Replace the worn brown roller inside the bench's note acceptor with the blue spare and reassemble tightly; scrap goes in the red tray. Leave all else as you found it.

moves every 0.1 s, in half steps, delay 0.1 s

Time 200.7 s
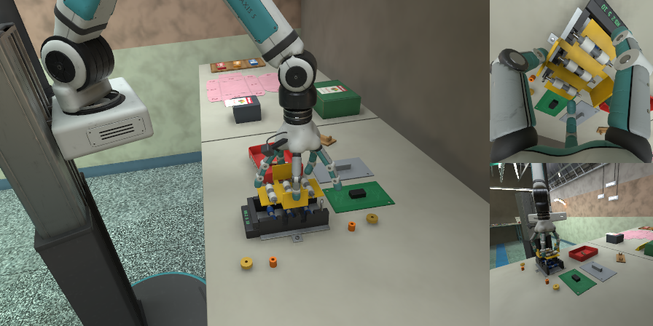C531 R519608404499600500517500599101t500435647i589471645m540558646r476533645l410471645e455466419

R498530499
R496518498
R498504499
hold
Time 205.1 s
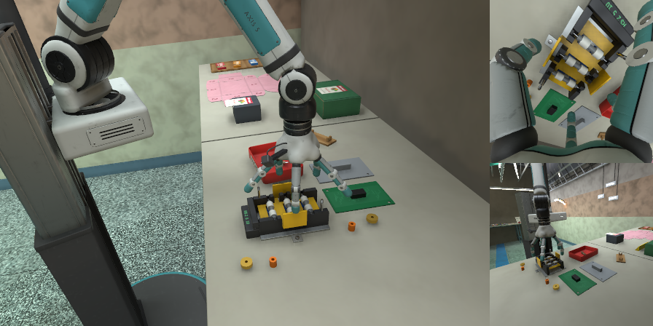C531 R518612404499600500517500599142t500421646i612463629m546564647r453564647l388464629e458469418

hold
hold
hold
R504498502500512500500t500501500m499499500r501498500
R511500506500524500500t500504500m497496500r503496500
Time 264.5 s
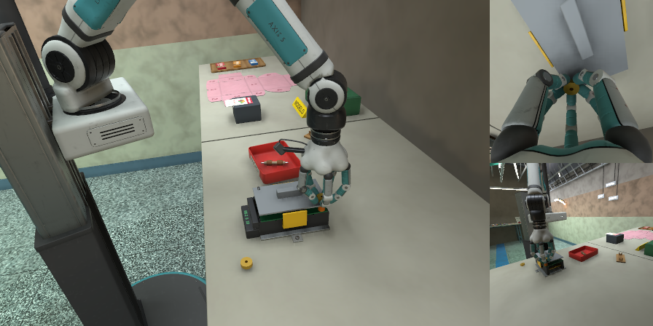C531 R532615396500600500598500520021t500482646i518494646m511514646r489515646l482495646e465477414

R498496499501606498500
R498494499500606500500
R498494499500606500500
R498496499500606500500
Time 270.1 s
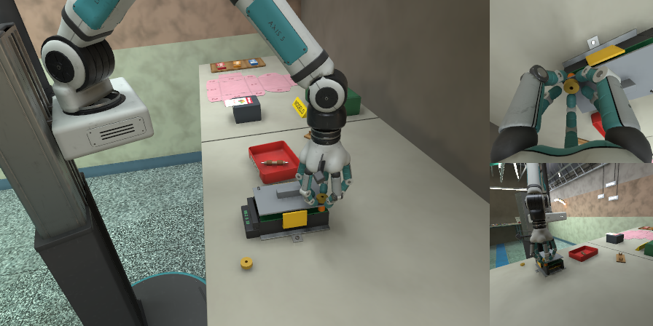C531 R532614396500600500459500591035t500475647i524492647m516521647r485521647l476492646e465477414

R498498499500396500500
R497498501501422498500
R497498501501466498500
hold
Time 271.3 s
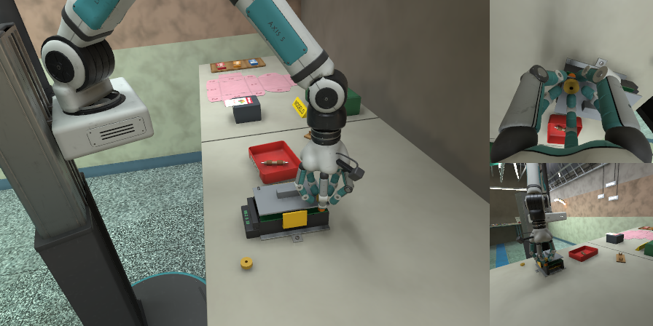C531 R532614396500600501413500549035t500475647i524492647m515521647r485521647l476492646e465477414

Rr501499500
Rt500504500i496501500m497497500r503496500l503501500
Rt500505500i495501500m495494500l507502500
Rt500505500m497496500r503495500l509503500
Rt500505500i495502500m497495500r504495500l505502500
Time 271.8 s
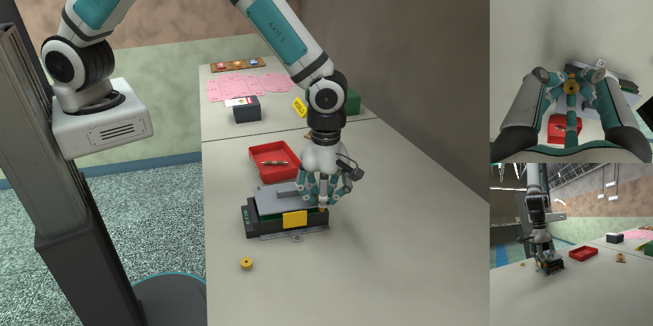C531 R532615396500600501413500549028t500478647i521493647m513518647r487518647l479493647e465477414

Rt500505500i495502500m497495500l505502500
Rt500501499i499501499m499498499r502498499l503501499
Rt500505497i493502496m495493495r505493495l509503495
Rt500509495i489503493m492489492r508489492l513504492
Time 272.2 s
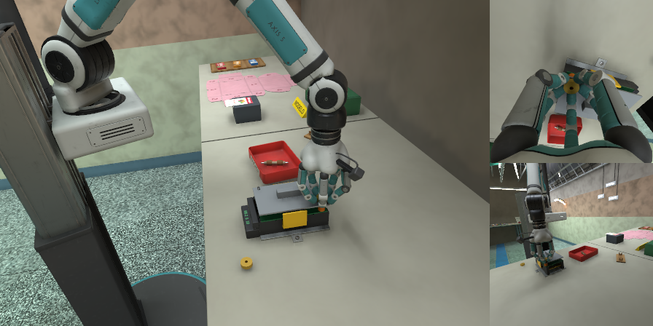C531 R532614396500600501413500549024t500480647i519494647m512516648r489516648l482494648e465477414

Rt500508496i490503495m493491494r506490494l512504494
Rl511504494
R496498498498526499500i491503495
R496498498500570500500
R498498499500598500500t500508496i490503495m494491494r506490494
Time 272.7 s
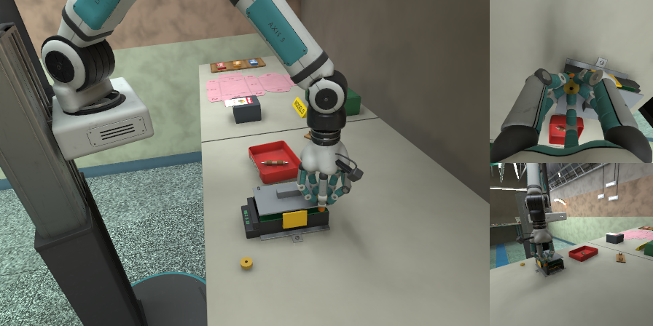C531 R532615396500600500417500555022t500481647i518494646m511515646r490515647l483494647e465477414

R498498499500606500500t500509495i489504494m493489493r507489493l513505493
R496496500500606500500t500510494i487504493m492487492r508487491l515505491
R496496500500606500500
R497498501500606500500
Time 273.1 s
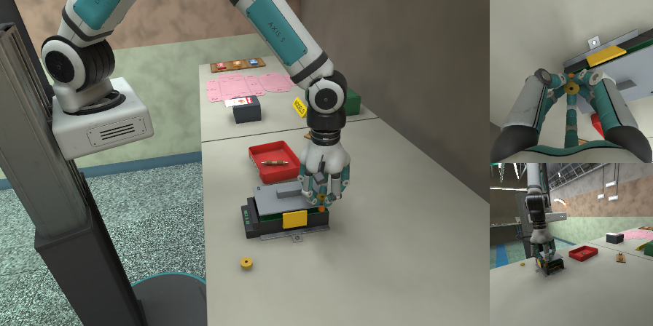C531 R532615396500600500477500597021t500481646i517494646m511515646r490515647l483495647e465477414

R496496500500606500500t500510495i487505493
R496496500500606500500
R496496500502606501500
R497496501502606501500
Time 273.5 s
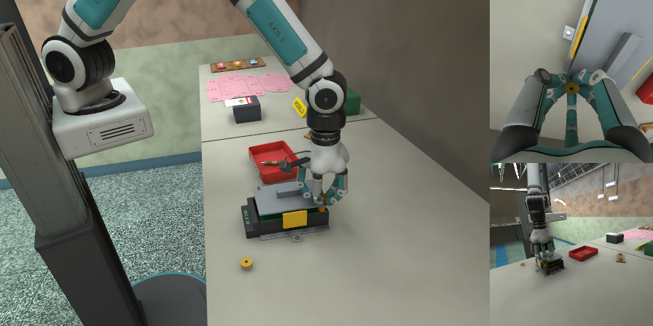C531 R532615396500600500554500584021t500481646i517494646m511515646r490515646l483495646e465477414

R497496501500606500500
R497496501500604500500m491488492r506486492l515504492
R497496501500604500500
R497496501500606500500
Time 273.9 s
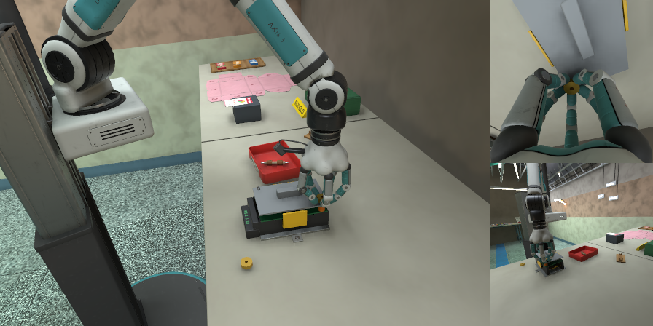C531 R532615395500600500598500521021t500481646i517494646m511515646r490515646l483495646e465477414

R497496501500606500500
R497496501500606500500
R497496501500606500500
R497496501501606498500
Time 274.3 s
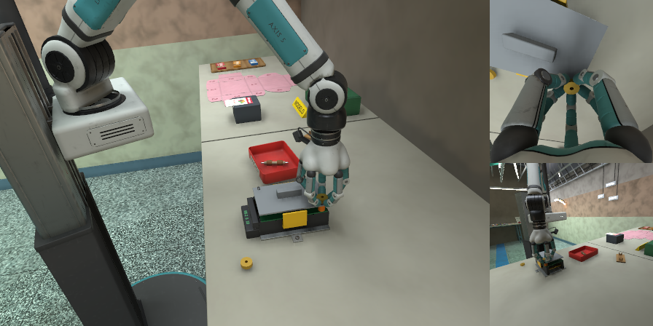C531 R532615395500600500584500445021t500481646i518494646m511515646r489514646l484494646e465477414

R497496501501606498500
R497496501500606500500
R497496501500606500500m492487492l514506491
R497496501500604500500
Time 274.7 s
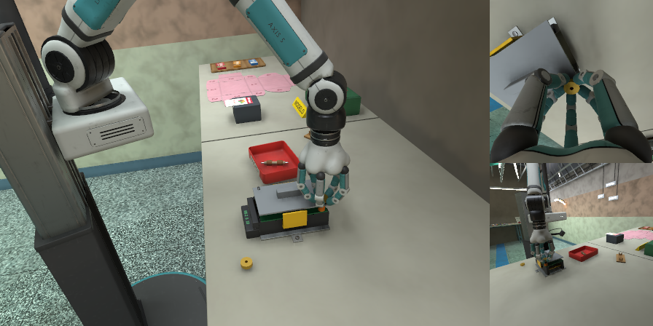C531 R532615396500600500519500402021t500481646i518494646m511515646r489514646l484494646e465477414

R498496499500604500500
R498496499500606500500
R498496499500606500500
R498496499500606500500
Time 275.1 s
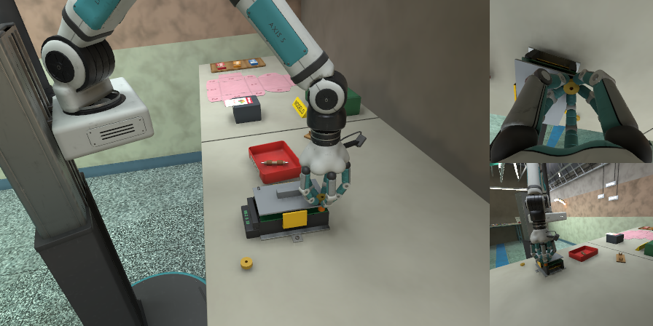C531 R532615396500600500444500417021t500481646i517494646m511515646r489514646l483494646e465477414

R498496499500606500500
R498496499500606500500
R498496499500592500500
R498496499498552499500
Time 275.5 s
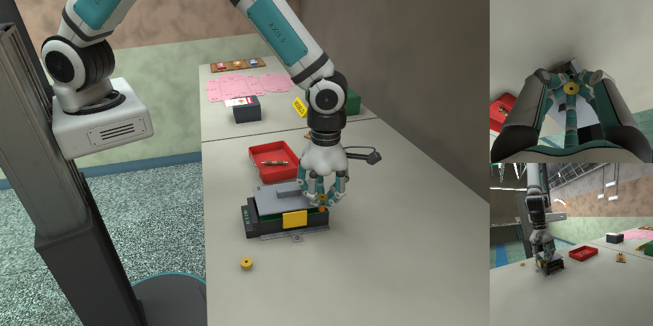C531 R532615396500600500402500482021t500481646i517494646m511515646r489514646l483494646e465477414

R498494499498518499500
hold
hold
R498496499500496500500t500507497i491502495m495491495r505491495l510504495
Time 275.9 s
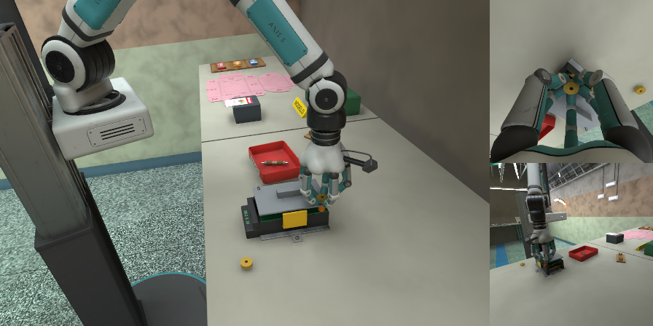C531 R532615396500600500400500506021t500481646i517494646m510515646r489514646l483494646e465477414

R498496499500492500500t500502499i498501499m499498499r501498499l502501499
R498494499500488500500t500499500i501500500m501500500r500501500l499500500
R498496499500478500500m501500500r500501500
R497496501500446500500t500499500i501499500m501500500
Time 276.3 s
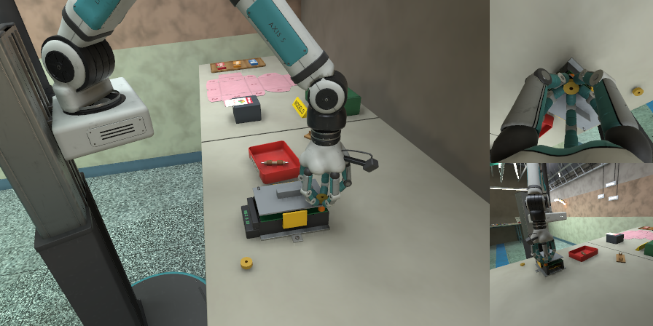C531 R532615396500600500400500502024t500480647i518494646m511516647r488515647l482494647e465477414

R497498501500414500500m501500499r500500499l500500499
R497498501500398500500t500496500i504498500m502503499r498503499l497500499
R497498501501396498500i504498500r498504499l496500499
R497498501501396498500
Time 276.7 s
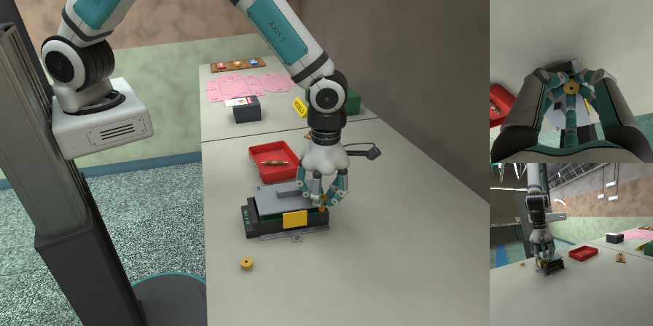C531 R532615396500600500414500448026t500479646i520493646m512517646r487517646l480493646e465477414

R496498500500396500500m502502501r498503500l497499500
R498498499500394500500t500499500
R498498499500396500500i501500500r499501501
R497498501500396500500
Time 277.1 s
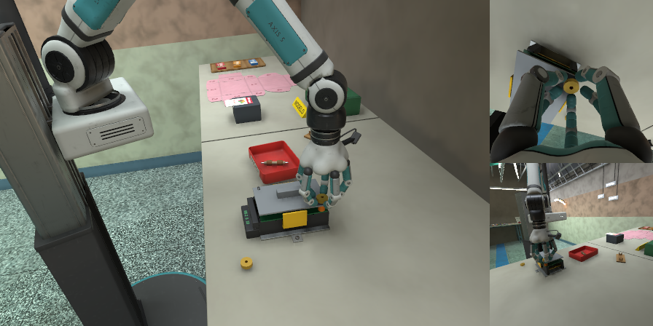C531 R532615396500600500476500403033t500476646i523492646m514520646r485520646l477492646e465477414

R497498501500396500500
R497498501500396500500
R497498501500396500500
R497498501500396500500
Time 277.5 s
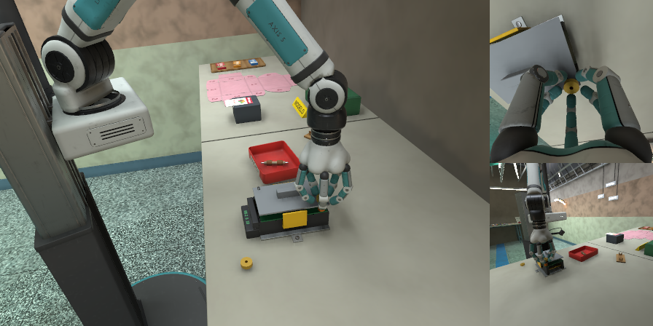C531 R532615396500600500551500414035t500475646i524492646m515520647r485521647l476492646e465477414

R497498501500396500500
R498498499501396498500
R498498499501396498500
R497498501498396499500
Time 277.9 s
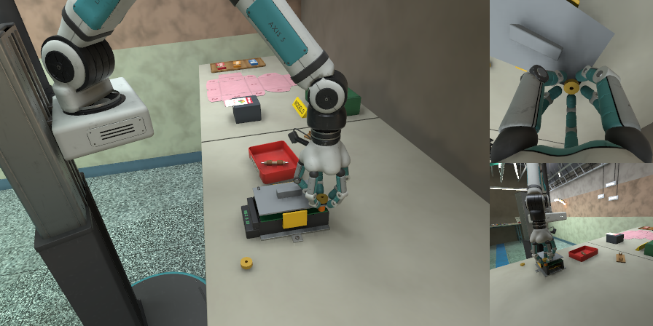C531 R532615396500600500597500476035t500475646i524492646m515520647r485521647l476492646e465477414

R497498501498396499500
R497498501500396500500
R498498499500396500500
R498498499500396500500
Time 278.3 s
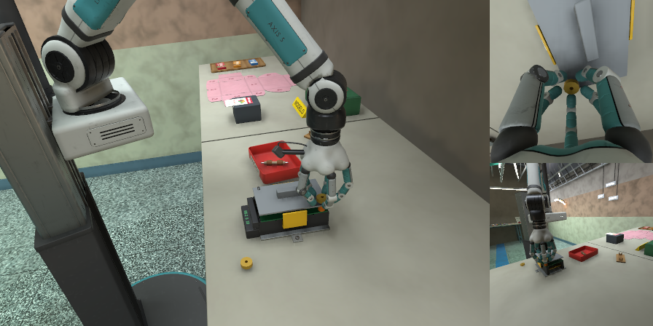C531 R532615396500600500581500559035t500475646i524492646m515520647r485521647l476492646e465477414

R497498501500396500500
R497498501498396499500
R497498501498396499500
R497498501500396500500
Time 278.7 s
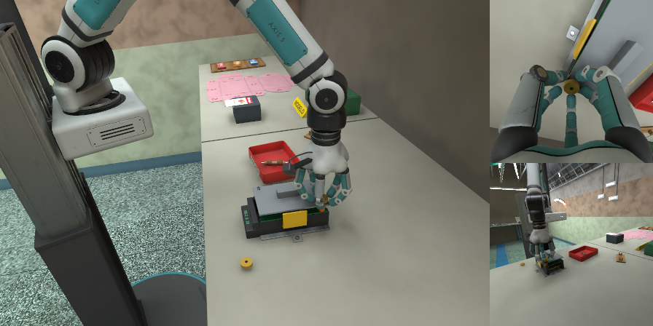C531 R532615395500600500515500599035t500475646i524492646m515520647r485521647l476492646e465477414

R497498501500396500500
R498498499500396500500
R497498501500396500500
R497498501500396500500
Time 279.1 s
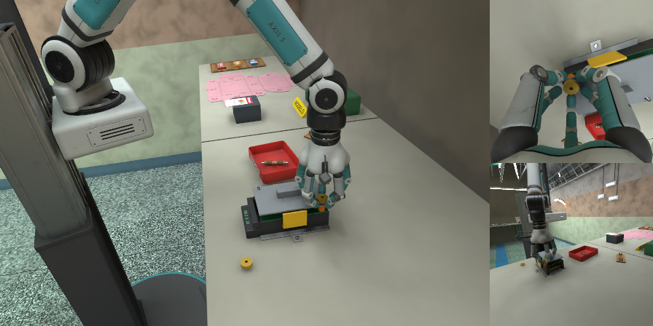C531 R532615395500600500449500586035t500475646i524492646m515520647r485521647l476492646e465477414

R497498501501422498500
R498498499501464498500
hold
hold
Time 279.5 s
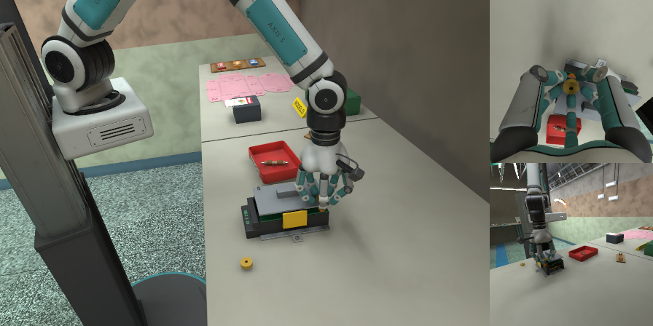C531 R532615396500600500412500547035t500475646i524492646m515520647r485521647l476492646e465477414

R497498501l499500501
Rt500503500i497501500m498497500r503497500l503501501
Rt500505500i493502500m497496500r503496500l506502500
Ri496502500m497496500r503496500l505502500
Rt500505500i495502500m497496500r503495500l506502500
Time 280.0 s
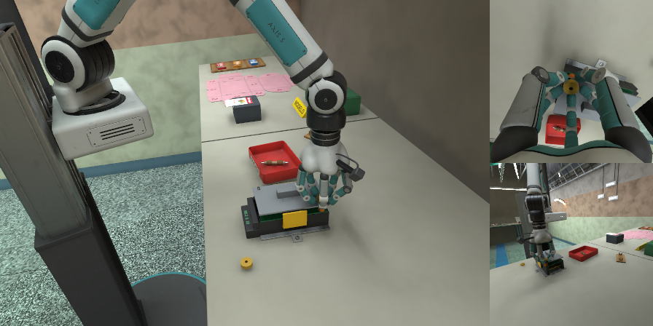C531 R532615396500600500412500547028t500478646i521493647m513518647r487518647l479493647e465477414

Rt500505500i495502500m497496500r503495500l505502500
Rt500503500i497501499m498498499r502497499l502500499
Rt500503498i494502496m496495496r504495496l507502496
Rt500507496i489503493m493490493r507490493l512504493
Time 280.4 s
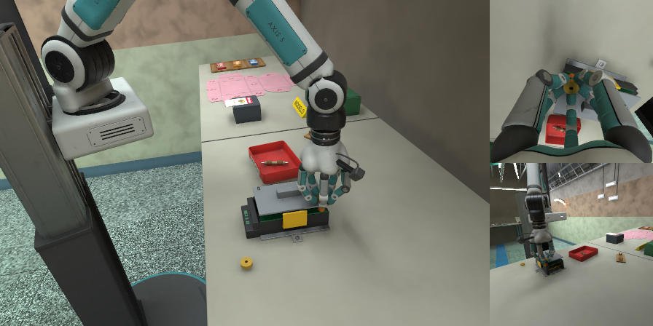C531 R532615396500600500412500547023t500481647i519494647m511516647r488516648l481494648e465477414

Rm494491494r507491494
Rt500506496i490503495m494492495l511503494
R497496501500528500500r506492495
R497496501500570500500
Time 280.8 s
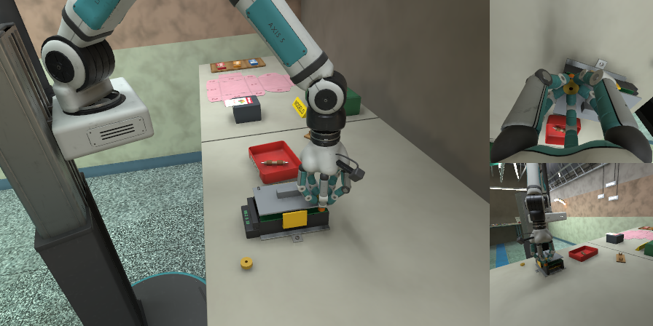C531 R532615396500600500416500554021t500481646i518494646m511514646r489515646l482495647e465477414

R498496499500594500500
R498496499500602500500
R498496499500604500500t500508496i488504494m492491494r507490494l513503493
R498496499500604500500t500509496i487504493m491490493r508489493l515503492
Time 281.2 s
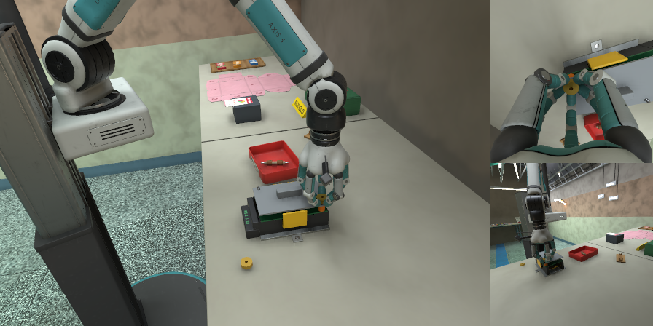C531 R532615396500600500465500594021t500482646i518494646m511514646r489515646l482495646e465477414

R498496499500604500500i486504492m490489492r508488492
R497496501500604500500
R497496501500604500500t500509495
R498496499500604500500
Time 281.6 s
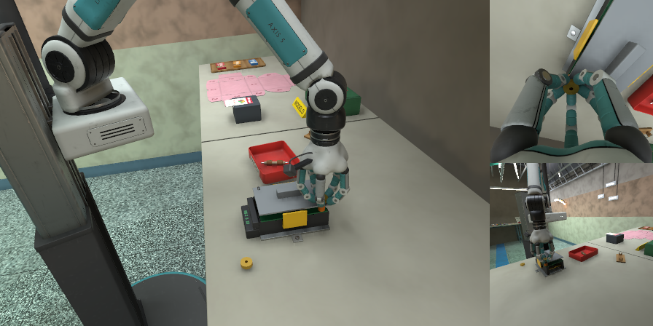C531 R532615396500600500550500587020t500482646i518495646m511514646r489515646l482495646e465477414

R498496499500604500500
R498496499500604500500
R498496499500604500500
R498496499500604500500
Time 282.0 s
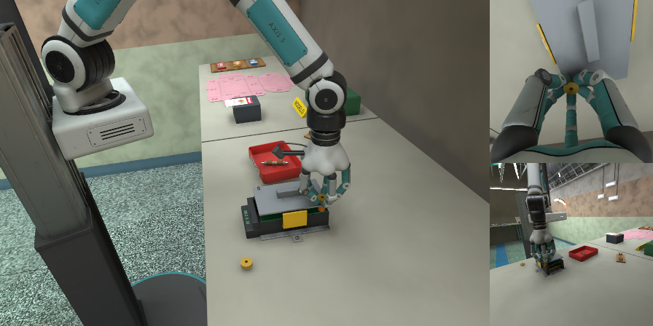C531 R532615396500600500593500536020t500482646i518495646m511514646r489515646l482495646e465477414

R498496499500604500500l515502491
R496496498501604498500
R496496500501604498500
R497496501500604500500
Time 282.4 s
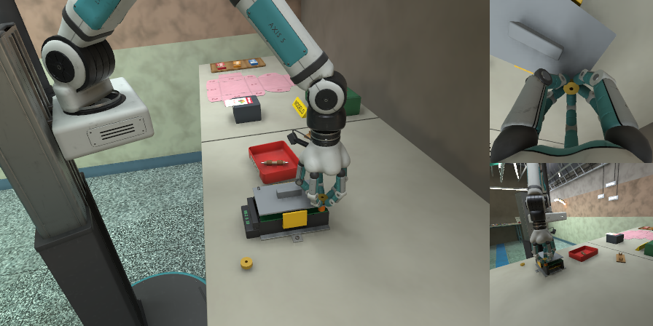C531 R532615396500600500592500460020t500482646i518495646m511514646r489515646l482494646e465477414

R497494501500604500500
R497494501500604500500
R496496500500604500500m490490493r508489493l515502493
R496494500500604500500
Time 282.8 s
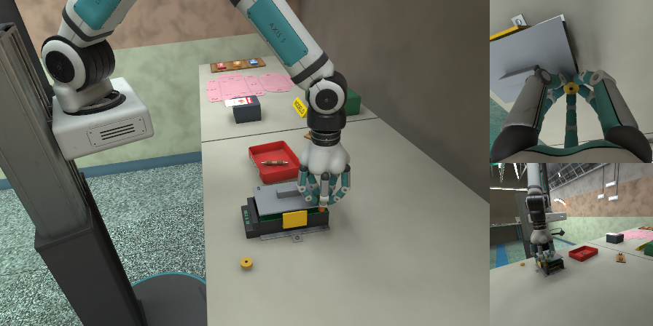C531 R532615396500600500537500407020t500482646i518495646m511514646r489515646l482494646e465477414

R497494501501604498500
R497496501501604498500
R497494501500604500500
R497494501500604500500
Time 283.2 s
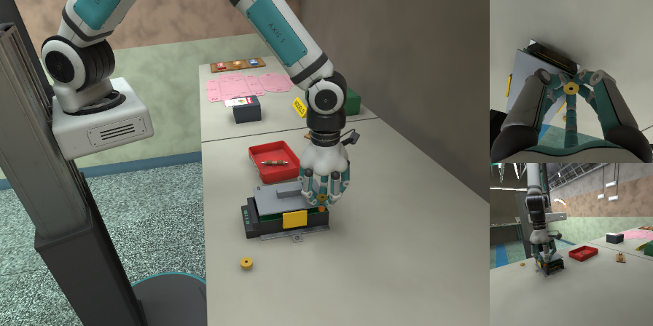C531 R532615396500600500461500408020t500482646i518495646m511514646r489515646l482494646e465477414

R497496501500604500500i485503492l515502492
R497494501500604500500
R497494501500604500500
R497496501500604500500
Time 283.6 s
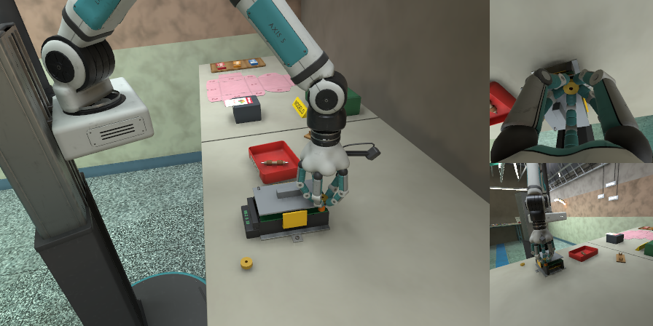C531 R532615396500600500407500462020t500482646i518494646m511514646r489515646l482494646e465477414

R497494501500576500500
R497494501500534500500
Rt500508496i488502493m491492494r507492494l513502493
Rt500506497i490501495m493494496r506494496l511501495
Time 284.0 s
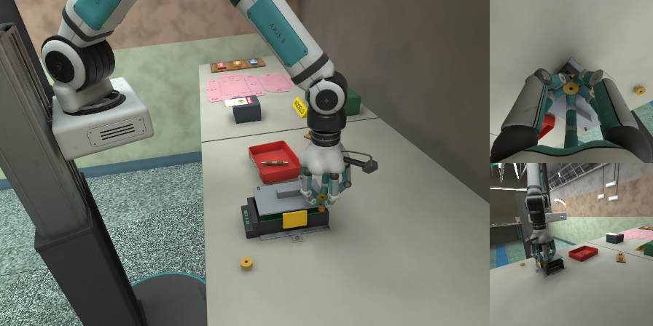C531 R532615396500600500400500506020t500482646i518494646m511514646r489515646l482494646e465477414

hold
Rm493494495
hold
R498492499
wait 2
Rt500505498i492502497m495495497r504494497l509501496
R497492501499496497500t500501499i498500499m498498499r501498499l503500499
R497492501498490499500t500499500i501500500m500501500r500501500l499500500
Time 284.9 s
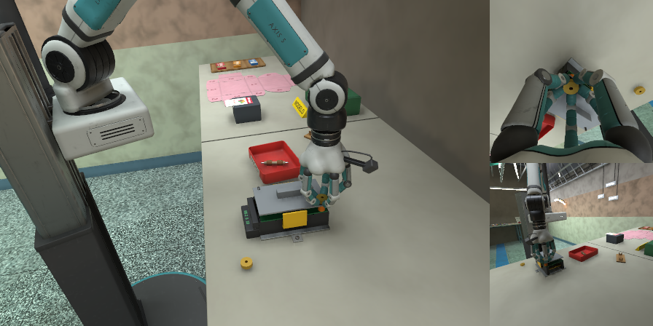C531 R532615396500600500400500504022t500481646i518494647m511515646r488515647l481494647e465477414

R498494499500478500500r500501500
R498496499500446500500t500499500m501501500
R497498501500414500500i501499499r500501499l499500499
R497498501500400500500t500496500i503499500m502502500r499502499l497499500
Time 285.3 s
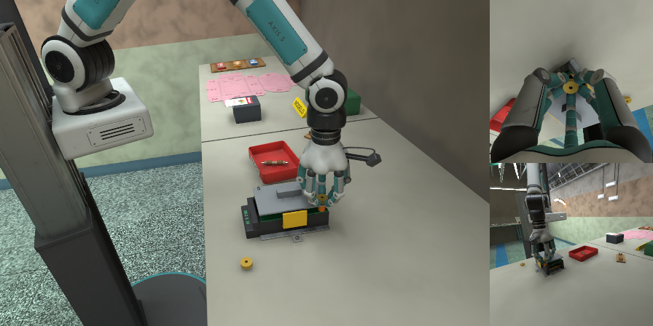C531 R532614395500600500403500475025t500479646i519494646m511516647r487517647l480493647e465477414

R497500501500396500500t500495499i504498500m503503499r498503499l496498499
R497500501500396500500t500497499r498503500l497499500
R497498501500396500500t500499500m502503500l498499500
R497498501500396500500t500500501i502500501
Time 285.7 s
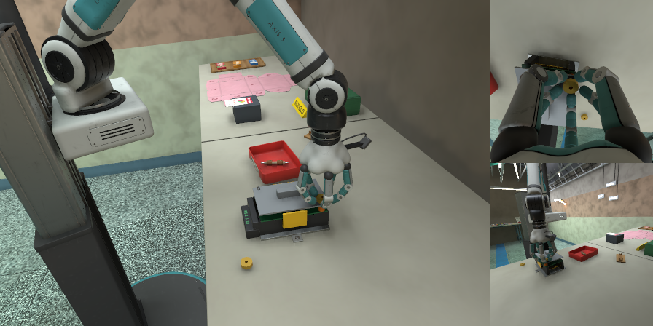C531 R532615395500600500448500414032t500475646i522492646m514519646r486519646l477492646e465477414

R497498501500396500500l499500500
R497498501500396500500i501500500
R497498501500396500500t500499500
R497498501500396500500
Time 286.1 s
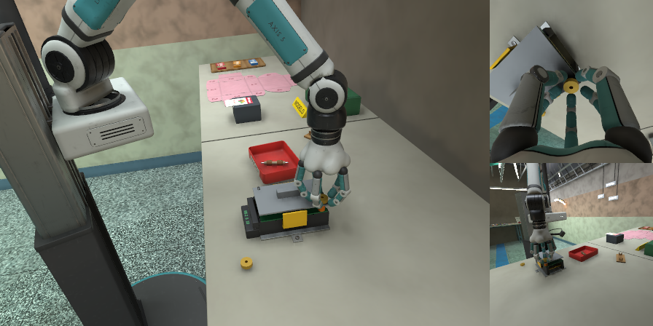C531 R532614396500600500524500403033t500475647i524492647m514520646r486520646l476492647e465477414

R497498501500396500500
R498498499500396500500
R498498499500396500500
R497498501500396500500
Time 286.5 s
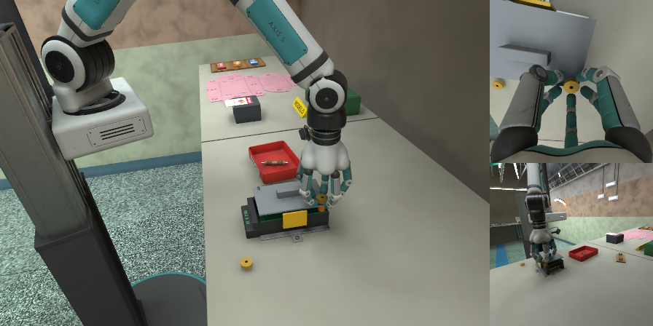C531 R532615395500600500585500448034t500474646i524492646m514520646r486520646l476492647e465477414

R497498501500396500500
R497498501500396500500
R498498499500398500500
R498498499500398500500
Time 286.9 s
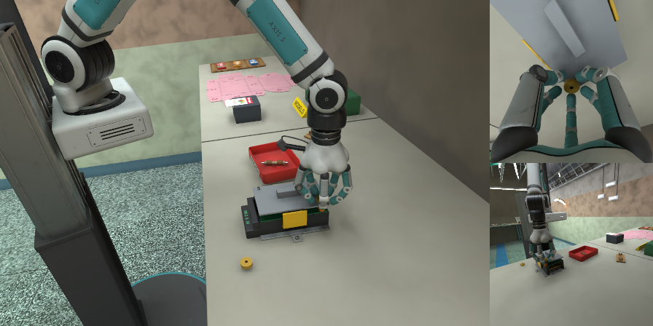C531 R532615396500600500597500523034t500474646i524492646m514520646r486520646l476492647e465477414

R497498501500396500500
R497498501501396498500
R497498501501396498500
R497496501498396499500
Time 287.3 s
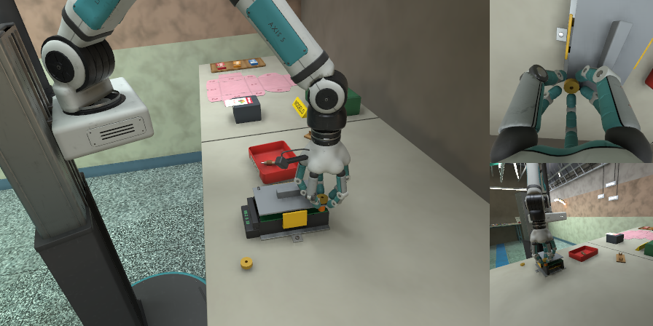C531 R532615396500600501553499585034t500474646i524492646m514520646r486520646l476492647e465477414

R497498501498396499500
R497498501500396500500
R498498499500396500500
R498498499500396500500
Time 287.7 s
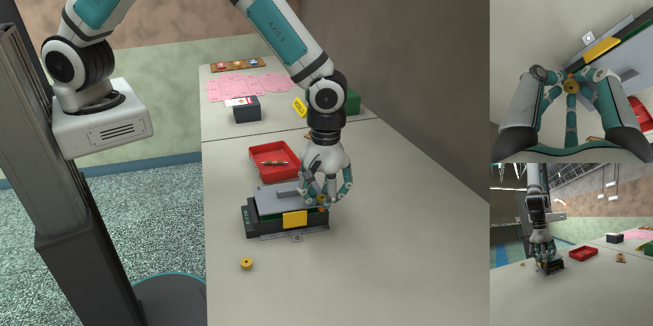C531 R532615396500600500478500598034t500474646i524492646m514520646r486520646l476492647e465477414

R497498501500396500500
R497498501500396500500
R497498501499424497500
R497498501501466498500
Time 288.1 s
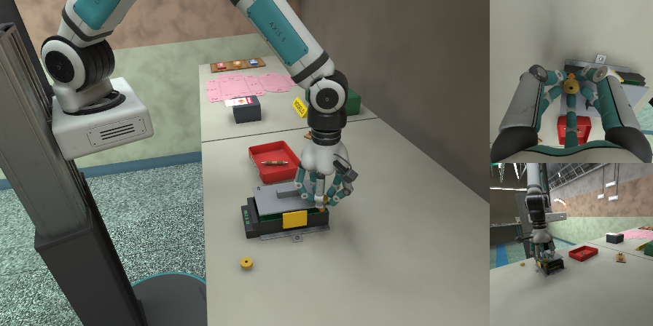C531 R532615396500600500417500556034t500474646i524492646m514520646r486520646l476492647e465477414

R497498501500492500500
R498498499
hold
Rt500504500i497501500m499498500r502498500l503501500
Rt500507500i494502500m496495500r503497500l507502500
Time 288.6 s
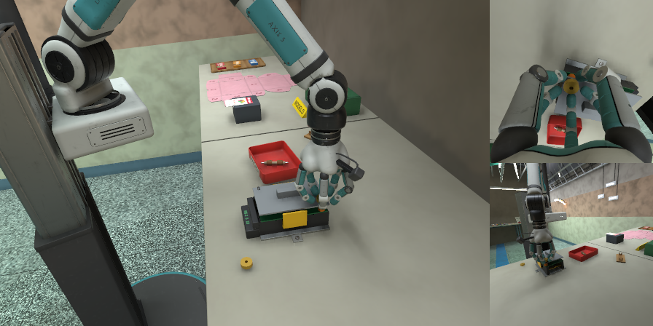C531 R532615395500600500413500549034t500474646i524492646m514520646r486520646l476492647e465477414

Rt500508500i491503500m498497500r503496500
Rt500505500i496502500m498496500r503496500l505502500
Rt500500499i495502500m498496500r503496500l505502500
Rt500499500i500500499r499500500l500501500
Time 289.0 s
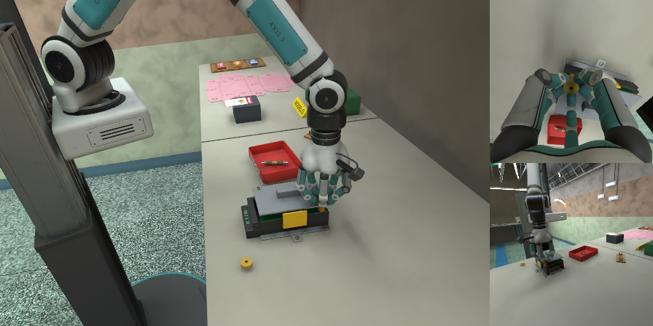C531 R532615395500600500413500549024t500480647i518494647m512516647r488517647l482494648e465477414

Rt500505498i494502497m497497498r503495497l506502497
Rt500512495i486505492m493490493r508488492l514505492
Rt500517491i479507487m488484487r513482487l522507486
Rt500517490i478507486m488483486r513481486l523507485
R497496501500526500500t500516491m488483487l522507486
